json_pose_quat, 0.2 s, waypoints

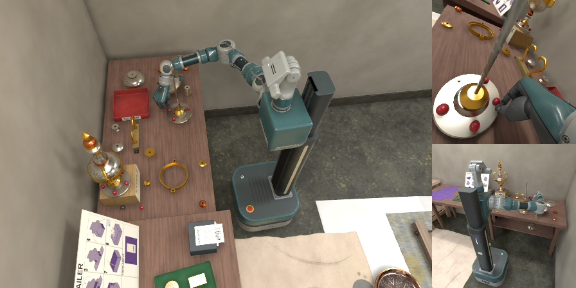R 528 -361 752, -10 9 -99, 62 78 1, 0, tips 22 40 125, 17 49 124, 6 44 68, -10 41 61, -21 40 56. Base. Camera 457 757 2165, -9 -51 -86, -98 18 0
{"arm": {"position": [0.528, -0.361, 0.752], "rotation": [0.062, -0.328, -0.942, -0.026], "gripper": 0.000, "thumb": [0.022, 0.040, 0.125], "index": [0.017, 0.049, 0.124], "middle": [0.006, 0.044, 0.068], "ring": [-0.010, 0.041, 0.061], "little": [-0.021, 0.040, 0.056]}, "base": [0.000, 0.000, 0.000]}

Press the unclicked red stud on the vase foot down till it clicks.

{"arm": {"position": [0.528, -0.358, 0.768], "rotation": [0.063, -0.324, -0.944, -0.026], "thumb": [0.016, 0.050, 0.122], "index": [0.019, 0.040, 0.121], "little": [-0.021, 0.040, 0.055]}, "base": [0.000, 0.000, 0.001]}
